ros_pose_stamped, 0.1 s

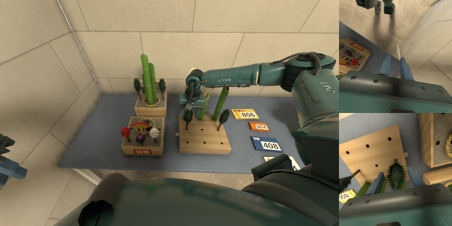R 470 -286 169, 0 1 -100, 45 90 0, 63. L 320 259 345, 0 0 -100, 1 100 0, 24. Base. Head -22 46. Camera 104 -30 637, 64 -26 -72, -38 -93 0
right_pose: {position: {x: 0.4699, y: -0.2863, z: 0.1690}, orientation: {x: -0.229, y: -0.973, z: -0.002, w: 0.002}}
right_gripper: {position: 0.0634}
left_pose: {position: {x: 0.3199, y: 0.2594, z: 0.3451}, orientation: {x: -0.004, y: -1.000, z: 0.002, w: 0.001}}
left_gripper: {position: 0.0243}
base: {forward: 0.0000, left: 0.0000, turn_left: 0.000}
head: {pan: -0.385, tilt: 0.801}

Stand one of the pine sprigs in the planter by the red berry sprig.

right_pose: {position: {x: 0.4699, y: -0.2862, z: 0.1658}, orientation: {x: -0.229, y: -0.973, z: -0.003, w: 0.000}}
left_pose: {position: {x: 0.3197, y: 0.2595, z: 0.3449}, orientation: {x: -0.004, y: -1.000, z: 0.003, w: 0.001}}
base: {forward: 0.0000, left: 0.0001, turn_left: 0.000}
